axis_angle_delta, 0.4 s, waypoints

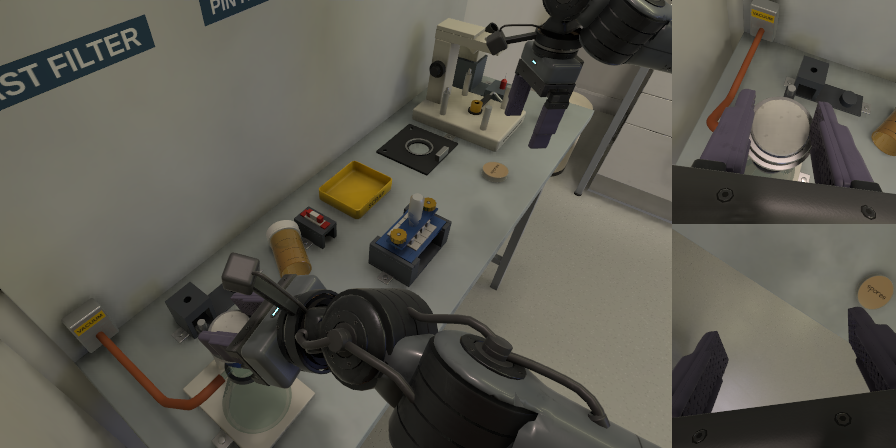R 464 28 1045, -1 6 -100, 86 -51 -4, 94. L 411 605 1045, 74 35 -57, 43 -90 0, 44. Base. Camera 143 650 1456, 57 -40 -72, -58 -81 -1

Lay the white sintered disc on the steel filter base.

right position: 0.0 0.0 0.0
left position: 0.0 0.0 0.0; rotation: 0.74 0.38 0.56 0.5; gripper: 7.0
base: 0.0 0.0 0.0
